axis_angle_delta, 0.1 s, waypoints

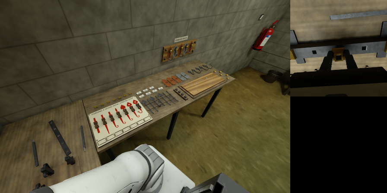R 73 439 90, 0 1 -100, 96 -29 0, 31. Base. Camera -22 89 774, 48 -53 -70, -74 -67 0

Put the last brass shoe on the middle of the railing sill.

position: 0.0 -0.3 -2.0; rotation: -0.10 0.14 -0.99 0.1; gripper: 0.0
base: 0.0 0.0 0.0
